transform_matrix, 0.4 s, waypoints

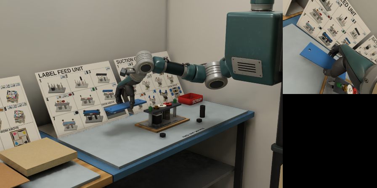R 595 97 135, 0 -3 -100, 100 -1 0, 51, tips 15 13 124, 23 79 125, 6 79 125, -10 42 56, -22 42 51. Base. Camera -529 1175 597, 67 -70 -26, -72 -69 0
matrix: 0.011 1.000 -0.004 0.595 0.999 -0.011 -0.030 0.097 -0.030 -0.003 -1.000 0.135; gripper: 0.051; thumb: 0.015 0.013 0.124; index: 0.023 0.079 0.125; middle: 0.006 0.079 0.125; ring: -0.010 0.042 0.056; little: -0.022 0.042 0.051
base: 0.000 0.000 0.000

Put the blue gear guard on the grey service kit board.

matrix: 0.010 1.000 -0.002 0.601 1.000 -0.010 -0.010 0.122 -0.010 -0.002 -1.000 0.053; gripper: 0.037; thumb: 0.016 0.034 0.121; index: 0.023 0.069 0.124; middle: 0.006 0.068 0.123; ring: -0.011 0.042 0.056; little: -0.021 0.041 0.052
base: 0.000 -0.001 0.000
